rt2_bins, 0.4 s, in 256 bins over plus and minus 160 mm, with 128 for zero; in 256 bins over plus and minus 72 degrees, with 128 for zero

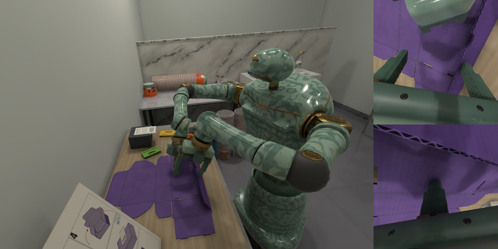R 622 -7 27, 30 36 -88, -37 90 24, 0. L 596 72 89, 37 -11 -92, -89 24 -39, 90. Base. Camera 768 559 567, -30 -83 -47, -92 38 -6

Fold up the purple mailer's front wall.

0 129 128 130 128 128 128 255 133 127 119 123 129 125 59 128 128 128
